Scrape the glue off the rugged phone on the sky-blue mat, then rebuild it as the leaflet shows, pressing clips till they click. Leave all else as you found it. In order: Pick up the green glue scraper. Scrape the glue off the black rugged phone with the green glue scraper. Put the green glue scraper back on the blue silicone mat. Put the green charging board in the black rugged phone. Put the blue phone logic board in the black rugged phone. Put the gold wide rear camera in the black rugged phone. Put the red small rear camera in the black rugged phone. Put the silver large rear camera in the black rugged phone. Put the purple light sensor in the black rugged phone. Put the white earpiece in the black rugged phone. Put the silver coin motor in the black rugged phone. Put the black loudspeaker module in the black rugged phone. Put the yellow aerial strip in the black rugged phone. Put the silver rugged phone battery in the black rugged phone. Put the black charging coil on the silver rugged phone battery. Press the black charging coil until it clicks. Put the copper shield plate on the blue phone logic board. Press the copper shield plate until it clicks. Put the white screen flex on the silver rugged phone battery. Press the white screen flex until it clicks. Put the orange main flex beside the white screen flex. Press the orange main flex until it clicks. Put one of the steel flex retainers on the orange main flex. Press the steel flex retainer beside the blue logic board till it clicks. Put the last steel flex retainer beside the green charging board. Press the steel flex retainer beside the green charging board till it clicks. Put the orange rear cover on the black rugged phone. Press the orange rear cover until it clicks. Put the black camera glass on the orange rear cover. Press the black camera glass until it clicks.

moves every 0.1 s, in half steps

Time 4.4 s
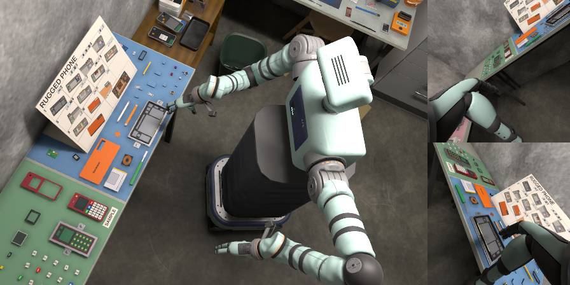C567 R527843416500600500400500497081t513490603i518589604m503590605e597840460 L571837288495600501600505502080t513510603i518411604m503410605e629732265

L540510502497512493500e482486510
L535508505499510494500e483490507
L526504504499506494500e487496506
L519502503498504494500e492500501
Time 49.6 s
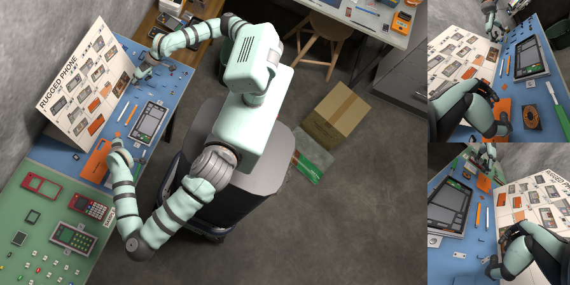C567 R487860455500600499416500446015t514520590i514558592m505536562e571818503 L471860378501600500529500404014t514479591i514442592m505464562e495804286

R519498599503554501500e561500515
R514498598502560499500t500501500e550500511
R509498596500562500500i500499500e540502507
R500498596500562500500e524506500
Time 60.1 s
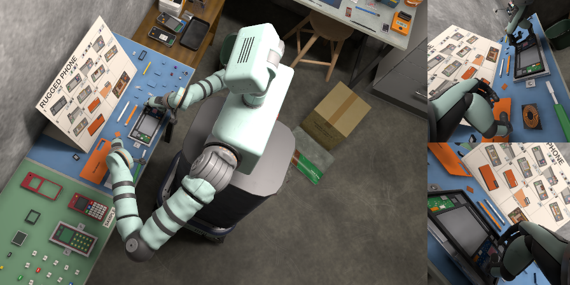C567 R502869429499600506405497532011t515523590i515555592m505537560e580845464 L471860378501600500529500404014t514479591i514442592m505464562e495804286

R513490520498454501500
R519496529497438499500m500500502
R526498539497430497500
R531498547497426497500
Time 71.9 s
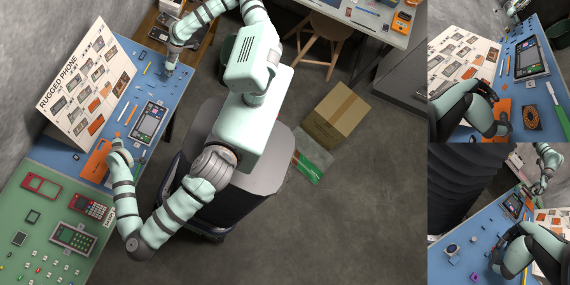C567 R516869473503600507461508408001t515529591i515547592m506537558e579788519 L471860379500600500529500404014t514479591i514442592m505464562e495804286

R470496435504500498500
R461498415506500498500
R454496404507500497500
R453496401510500498500
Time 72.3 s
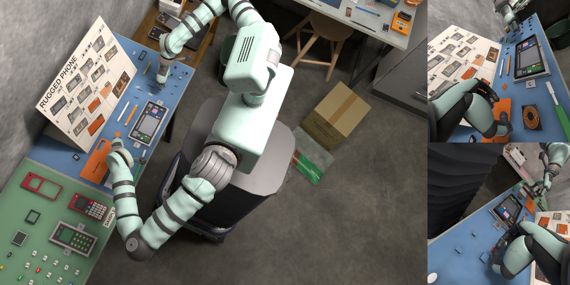C567 R509869459505599511461512409001t515529591i515547592m506537557e565793514 L471860379500600500529500404014t514479591i514442592m505464562e495804286

R454496400510500498500
R455496402507500497500
R459498411506500498500
R466496426504500500500
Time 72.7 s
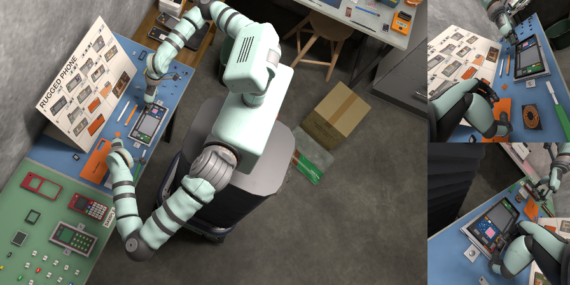C567 R497869436508598518462519410001t515529591i515547592m506537557e545797502 L471860378500600500529500404014t514479591i514442592m505464562e495804286

R475496448503500501500
R490500472
R498504490500500500500
R501508497
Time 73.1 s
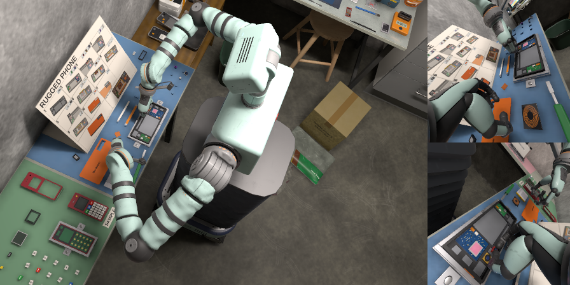C567 R493869428508598519462521410001t515529591i515547592m506537557e539799496 L471860378501600500529500404014t514479591i514442592m505464562e495804286

R503508501
hold
hold
hold
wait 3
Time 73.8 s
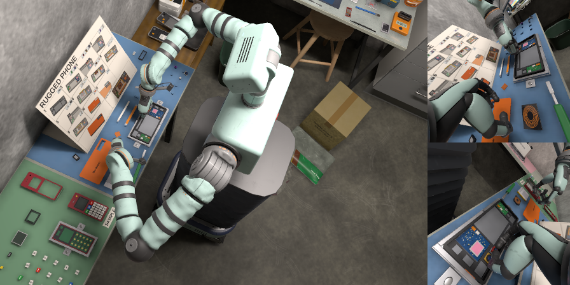C567 R493871428508598519462521410001t515529591i515547592m506537557e539800496 L471860378501600500529500404014t514479591i514442592m505464562e495804286

R503496503
hold
hold
hold
R500500500494504507500
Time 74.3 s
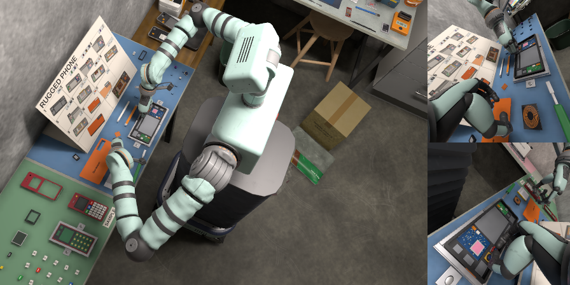C567 R494870428508598519462521410001t515529591i515547592m506537557e540800496 L471860378501600500529500404014t514479591i514442592m505464562e495804286

R499502498488508514500
R502504499490506513500
R503504501
R503502501
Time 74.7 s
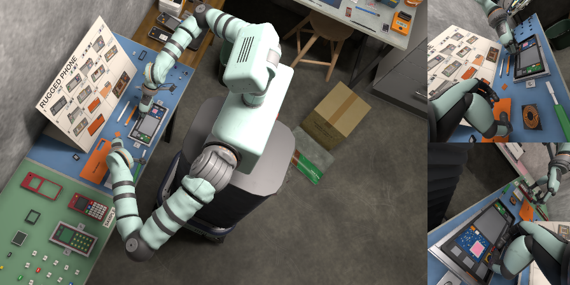C567 R493872428501599513457513411001t515529591i515547592m506537557e544803498 L471860378500600500529500404014t514479591i514442592m505464562e495804286

hold
hold
hold
R504494500
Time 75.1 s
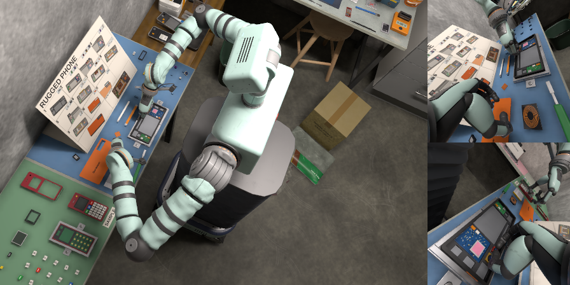C567 R493872428501599513457513411001t515529591i515547592m506537557e544803498 L471860378501600500529500404014t514479591i514442592m505464562e495804286

R504492500
R503496501
R502502499
hold
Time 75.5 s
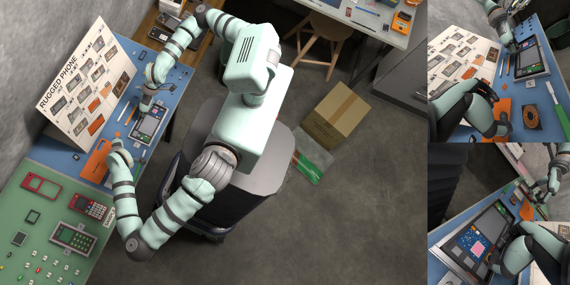C567 R493872428501599513457513411001t515529591i515547592m506537557e544803498 L471860378500600500529500404014t514479591i514442592m505464562e495804286

R503498501
hold
hold
Rt501502499i500498499
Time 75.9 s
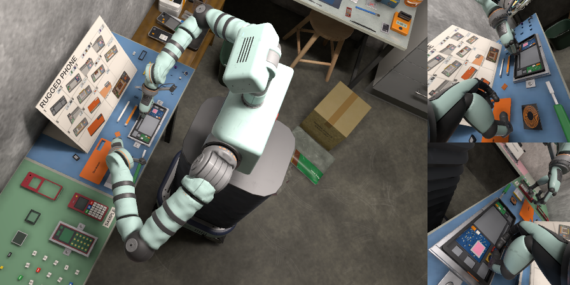C567 R493872428501599513457513411001t515529591i515547592m506537557e544803498 L471860378501600500529500404014t514479591i514442592m505464562e495804286

Rt500501500i500499500
Rt500499500i500501500
Rt500498500i500502500
Rt500497500i500503500
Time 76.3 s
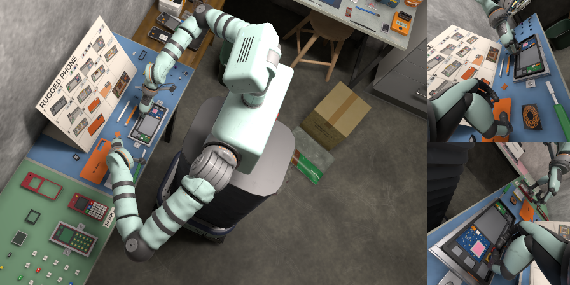C567 R493872428501599513457513411003t515527591i515548592m506537557e544803498 L471860378501600500529500404014t514479591i514442592m505464562e495804286

Rt500494500i499508499m500500502
Rt500496500m500499503
Rt500498500m500499504
hold
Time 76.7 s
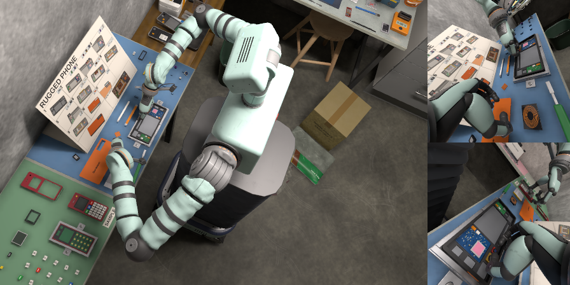C567 R493872428501599513457513411010t515523591i515555591m506536560e544803498 L471860378501600500529500404014t514479591i514442592m505464562e495804286

hold
R502496499
R502490499m500500501
R503482503
R513480516501500502500
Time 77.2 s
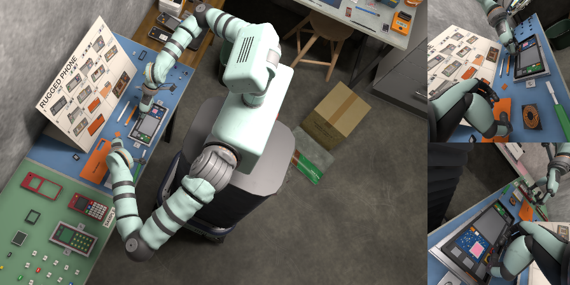C567 R493870428501599513457513411010t514523591i514556591m506536562e544802498 L471860378501600500529500404014t514479591i514442592m505464562e495804286

R526484530502500506500
R543492549505500511500
R558496569506500515500
R567498580506500519500
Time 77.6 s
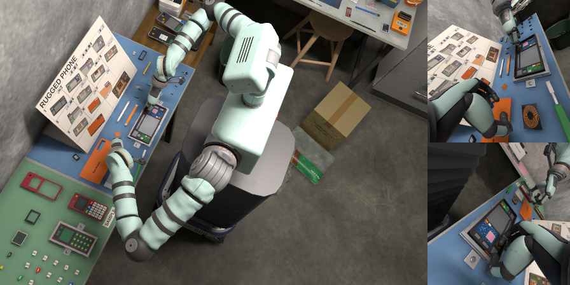C567 R500868436495599516456512411010t514523591i514556591m506536562e555800507 L471860378501600500529500404014t514479591i514442592m505464562e495804286

R571498583508500525500
R572498582512500528500
R572500582515500529500
R571500583514500527500
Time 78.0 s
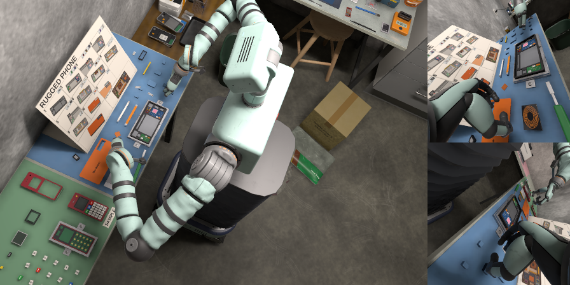C567 R517868457474593525454510412010t514523591i514556591m506536562e582796517 L471860378501600500529500404014t514479591i514442592m505464562e495804286

R571500583510500524500
R566500578509500520500
R558500569509500516500
R540504548507500510500
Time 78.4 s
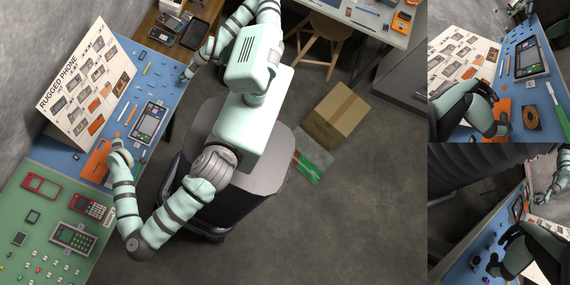C567 R531868473460586531452509413010t514523591i514556591m506536562e605786518 L471860379500600500529500404014t514479591i514442592m505464562e495804286

R523506529502500506500
R511504515502500504500
hold
hold
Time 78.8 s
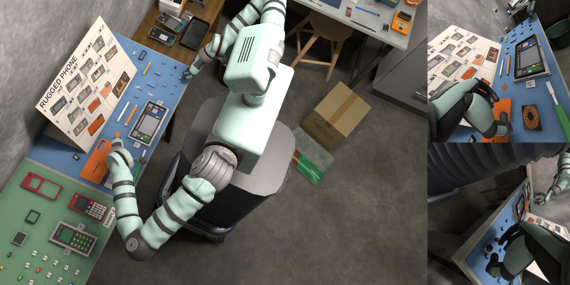C567 R534870478458585532452509413010t514523591i514556591m506536562e609784517 L471860379501600500529500404014t514479591i514442592m505464562e495804286

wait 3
R501498497
hold
hold
R501496497
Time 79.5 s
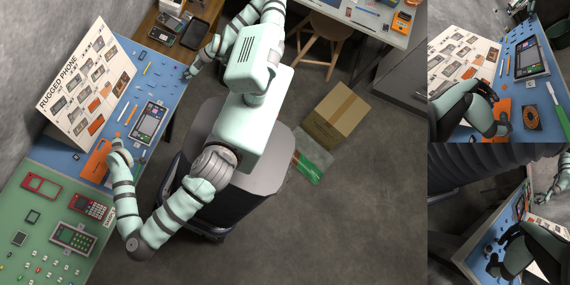C567 R534870477458585532452509413010t514523591i514556591m506536562e609785517 L471860379500600500529500404014t514479591i514442592m505464562e495804286

hold
hold
R500500500
R498502501499500498500
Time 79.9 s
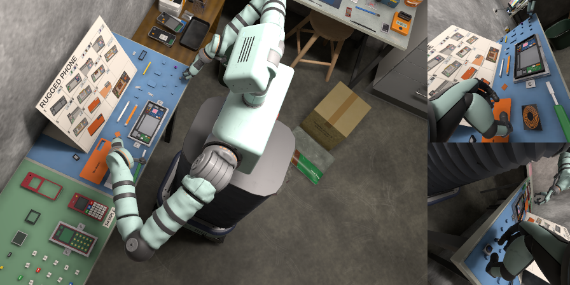C567 R533870477458585532452509413010t514523591i514556591m506536562e609785517 L471860379500600500529500404014t514479591i514442592m505464562e495804286

R496506502
R496510502
R498512501500502500500
R500512500
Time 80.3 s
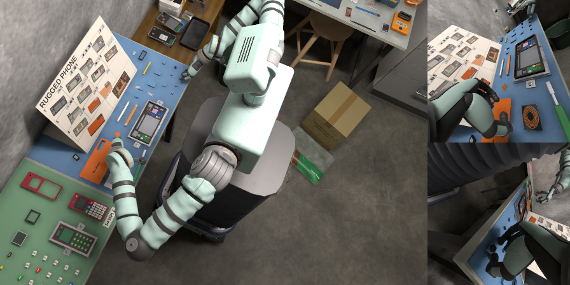C567 R532873478459585532452509413010t514523591i514556591m506536562e608787517 L471860379500600500529500404014t514479591i514442592m505464562e495804286

R502508499
R502504499
hold
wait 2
Rt500505500i500495501
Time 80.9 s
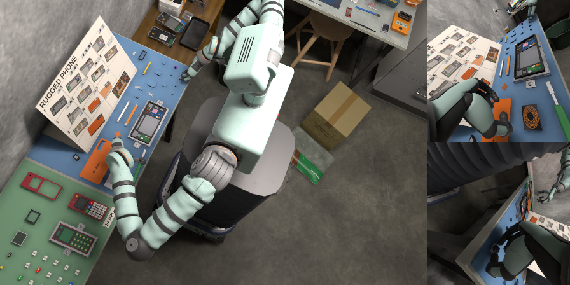C567 R532874478459585532451509413010t514523591i514556591m506536562e608788517 L471860379500600500529500404014t514479591i514442592m505464562e495804286

hold
Ri501495500
Ri501494500
Rt500499499i500498499
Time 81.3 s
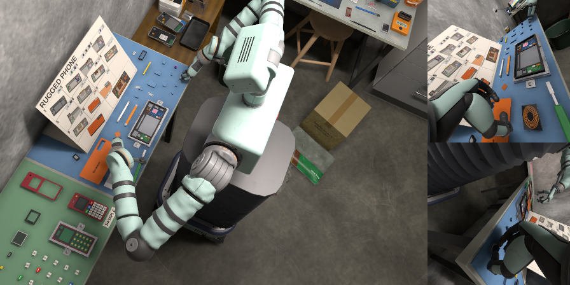C567 R532874478459585532451509413005t514527591i515551593m506536562e608788517 L471860379500600500529500404014t514479591i514442592m505464562e495804286

R502498499t500500498i500498498m500500498
R502494499t501503498i501497498m500500497
R502486499
R498476494499494498500m500500498
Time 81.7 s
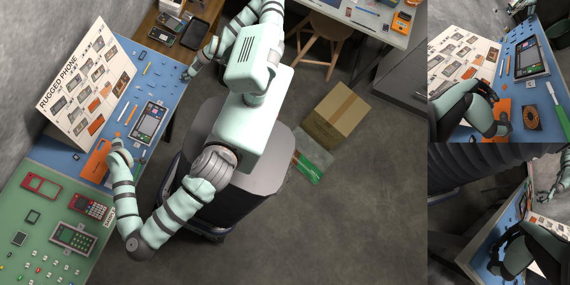C567 R533873478459585532451509413005t515526590i516550592m506536560e608787517 L471860379500600500529500404014t514479591i514442592m505464562e495804286

R493464488499482494500t500503499i500497499m500500498
R485464480500470489500
R477474471497458484500e398438516
R469482463498448481500e368436507
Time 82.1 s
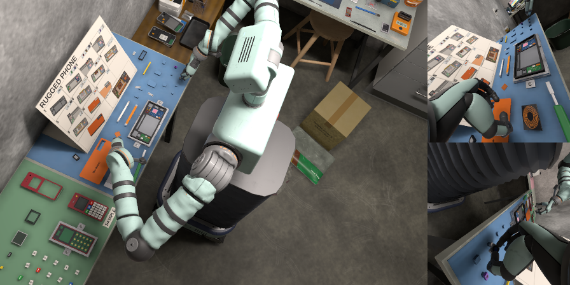C567 R530867474459588525467511406005t515526590i515550592m506536558e594776521 L471860379500600500529500404014t514479591i514442592m505464562e495804286

R460488452502442480500e338442489
R449494443508440479500e338466472
R440496432510438478500e354498459
R436494419510436478500e366516447
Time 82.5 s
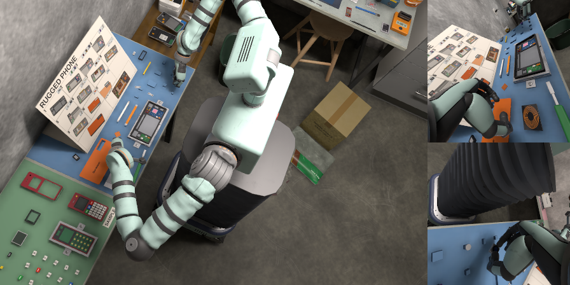C567 R518866462467594510518517403005t515526590i515550592m506536558e562769517 L471860379500600500529500404014t514479591i514442592m505464562e495804286

R437494414512436482500e370522432
R437496416515436485500e375520417
R443496424518438486500e389516409
R453498436519438488500e407514405
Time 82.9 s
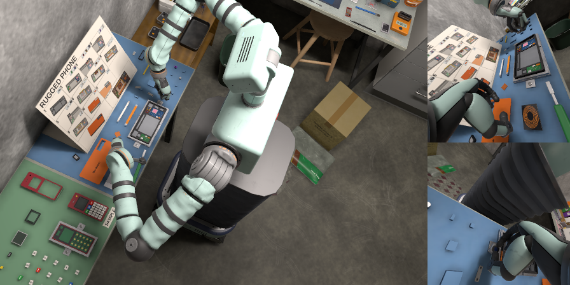C567 R504866444476597506563521425005t515526590i515550592m506536558e535773500 L471860378500600500529500404014t514479591i514442592m505464562e495804286

R463504450518440492500e426514410
R473510464517448495500e443514418
R483512477514464498500
R492510486509478500500
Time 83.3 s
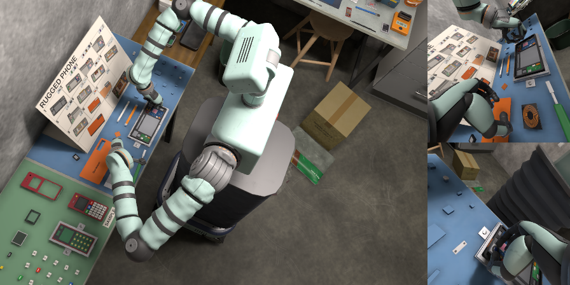C567 R498868436478597509586523455005t515526590i515550592m506536558e522776483 L471860378501600500529500404014t514479591i514442592m505464562e495804286

hold
R503500501
R503498503500500500500
R503498501
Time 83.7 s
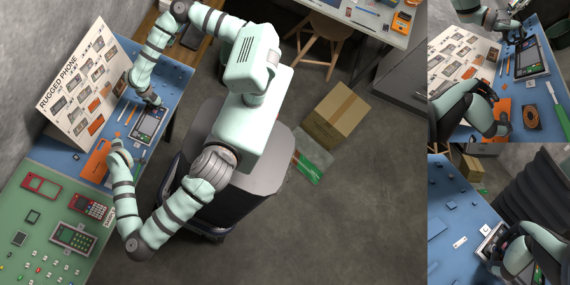C567 R497869435478597510589524462005t515526590i515550592m506536558e521777481 L471860378500600500529500404014t514479591i514442592m505464562e495804286

hold
hold
hold
R503496503
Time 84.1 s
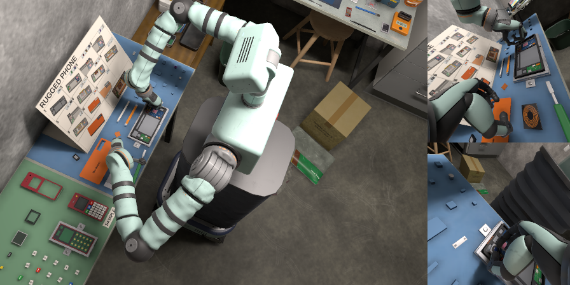C567 R497869434478597510589524462005t515526590i515550592m506536558e521777481 L471860378501600500529500404014t514479591i514442592m505464562e495804286

hold
R503498503
hold
hold
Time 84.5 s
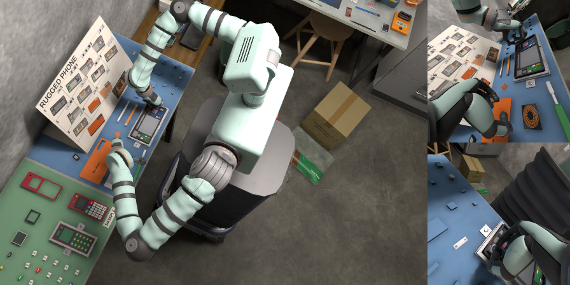C567 R497869435478597510589524462005t515526590i515550592m506536558e521777481 L471860378501600500529500404014t514479591i514442592m505464562e495804286

R503498501493504503500
R503500501485506506500
R503504501484506509500
R504508500488504507500
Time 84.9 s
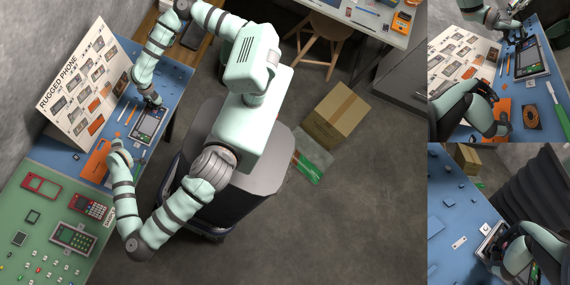C567 R497870435474597503587524457005t515526590i515550592m506536558e524778485 L471860378501600500529500404014t514479591i514442592m505464562e495804286

R503506501493502503500
R503504501
hold
hold
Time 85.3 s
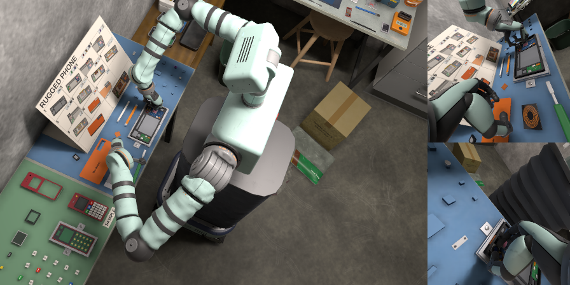C567 R497871434473596500586524455005t515526590i515550592m506536558e525780487 L471860378501600500529500404014t514479591i514442592m505464562e495804286

hold
Rt501502499i501498499
Rt500501500i500499500
Rt500499500i500501500
Rt500498500
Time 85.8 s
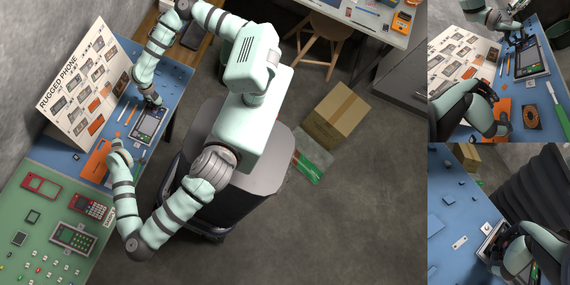C567 R497871435473596500586524455005t515526591i515550592m506536558e525780487 L471860378501600500529500404014t514479591i514442592m505464562e495804286

Rt500498500i500503500
Ri500504500m500500501
Rt500501500i499503500m500500503
Rt500501500m500500503
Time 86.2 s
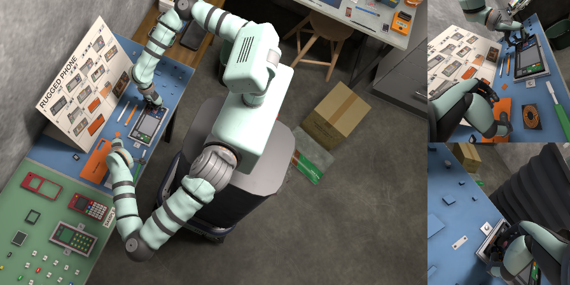C567 R497871434473596500586524455009t515524591i515554592m506536558e525780487 L471860378501600500529500404014t514479591i514442592m505464562e495804286

R503496501m500500503
R502490499
R503486501i500500499
R507484512
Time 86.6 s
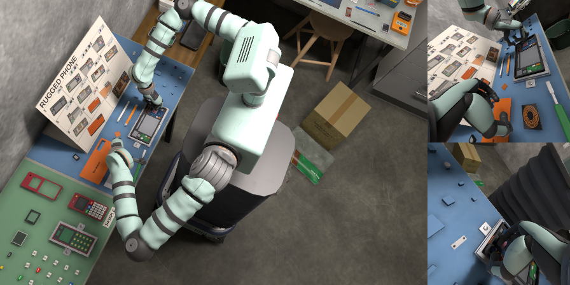C567 R497870434473596500586524455008t515525591i514554592m506536562e525779487 L471860378501600500529500404014t514479591i514442592m505464562e495804286

R515486524499500498500
R523492542499500494500
R531496561500498491500e526492535
R537498576500498489500e530490539
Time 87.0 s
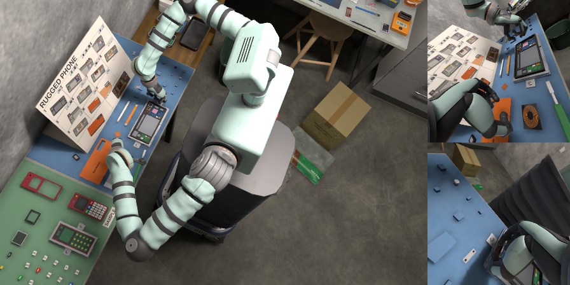C567 R501868443476597500587521456008t515525591i515554591m506536562e529777493 L471860378501600500529500404014t514479591i514442592m505464562e495804286

R540498583501498487500
R542498587501498482500
R542496587500496480500
R542498587501496482500
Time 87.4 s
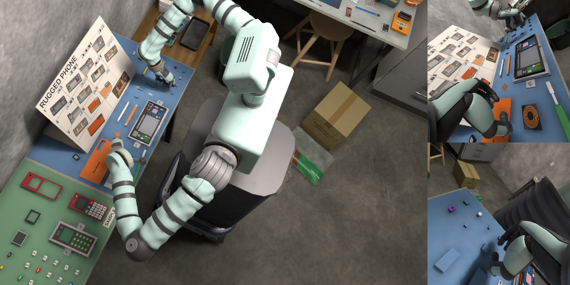C567 R511868462488599499590510457008t515525591i515554591m506536562e538776502 L471860378500600500529500404014t514479591i514442592m505464562e495804286

R541498585503498486500e528492525
R538498577503498488500
R533498566502498490500
R522500547501500493500
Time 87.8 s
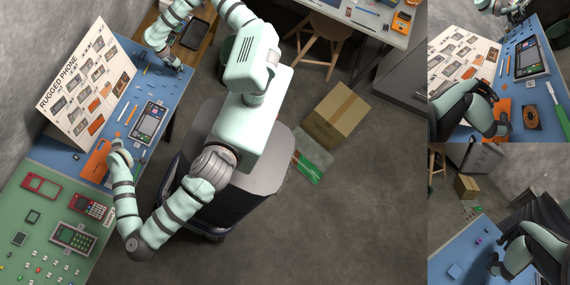C567 R519868479498600500591502459008t515525591i515554591m506536562e545774508 L471860378500600500529500404014t514479591i514442592m505464562e495804286

R514502527500500496500
R507502510
hold
R502498499
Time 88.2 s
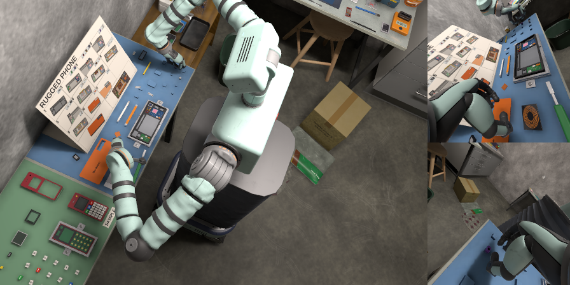C567 R521869482500600500591500459008t515525591i515554591m506536562e546775509 L471860378500600500529500404014t514479591i514442592m505464562e495804286

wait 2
R503498501
R503502503502498499500
R504506505
R505510507500498500500
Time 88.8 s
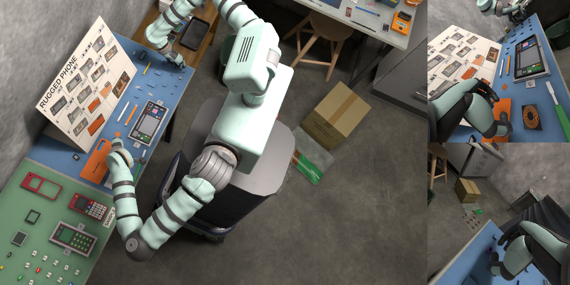C567 R521870483500600500592500460008t515525591i515554591m506536562e546776509 L471860378500600500529500404014t514479591i514442592m505464562e495804286

R504512505500498500500
R503510503
R503506501
R502504499
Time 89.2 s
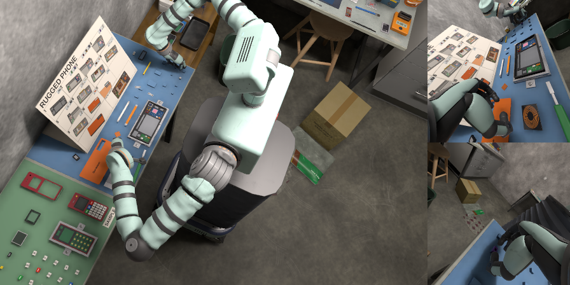C567 R522873484500600500592500460008t515525591i515554591m506536562e546778508 L471860378500600500529500404014t514479591i514442592m505464562e495804286

hold
hold
hold
Rt500504500i501495500
hold
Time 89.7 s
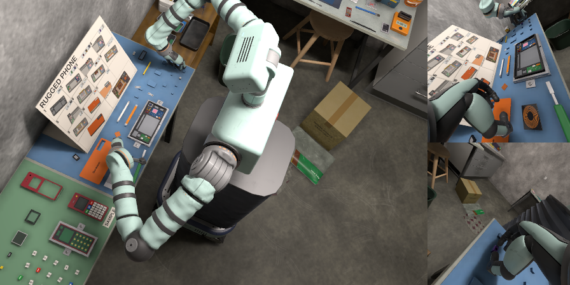C567 R522873484500600500592500460007t515526591i515553591m506536562e546778508 L471860378500600500529500404014t514479591i514442592m505464562e495804286

hold
Rt500502500i500495500
hold
Rt500498500i499500500
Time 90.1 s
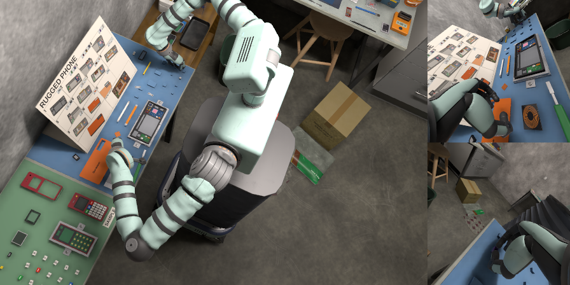C567 R522873484500600500592500460002t515528591i515548592m506536562e546778508 L471860378500600500529500404014t514479591i514442592m505464562e495804286

Rt500501498i500499498m500500499
Rm500500498
R500494500t500503499i500497499m500500497
R502488499
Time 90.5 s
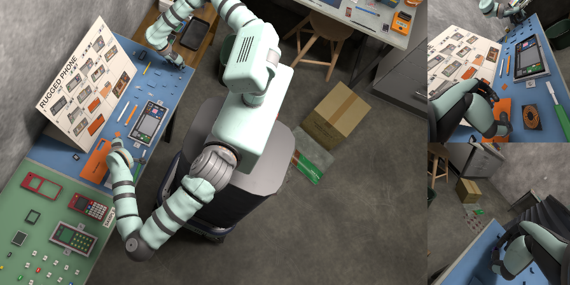C567 R521873484500600500592500460002t515528590i515548591m506536560e546778508 L471860378500600500529500404014t514479591i514442592m505464562e495804286

R501480493m500500498
R497474484
R494476466501500497500m500501499e478486485
R488486442500500496500e462496473
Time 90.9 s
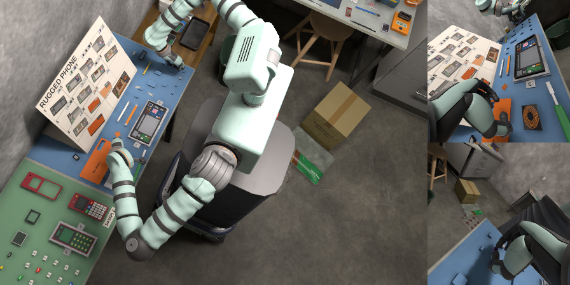C567 R520868478501600501592499461002t514528591i515548592m506537558e544775507 L471860379500600500529500404014t514479591i514442592m505464562e495804286

R482494423501500493500
R479498411500500491500
R477496407500500491500
R479496407500500491500e445516439
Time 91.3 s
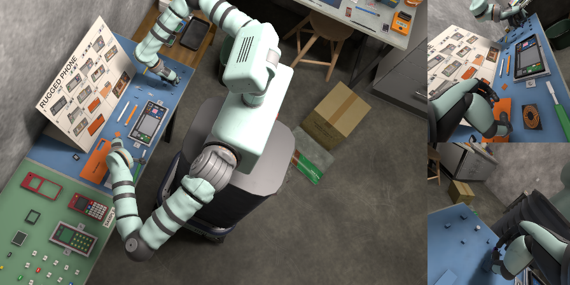C567 R515868459508600502592493461003t514528591i515548592m506537558e533778498 L471860378501600500529500404014t514479591i514442592m505464562e495804286

R481498406500500491500
R480498404500500491500e463536440
R481498410501500493500e475548448
R484498422500500496500e481544451
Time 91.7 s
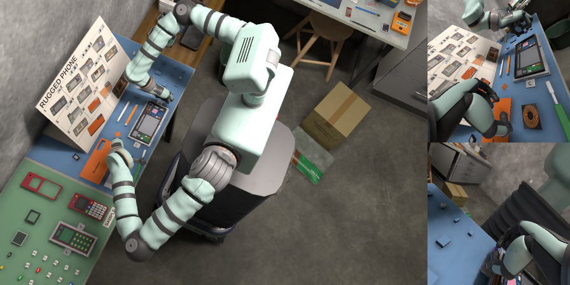C567 R510868439515599503591488461003t514528591i515548592m506537558e524784485 L471860378501600500529500404014t514479591i514442592m505464562e495804286

R487500440500500496500e486534458
R492502462e494526470
R498504479e498518486
hold
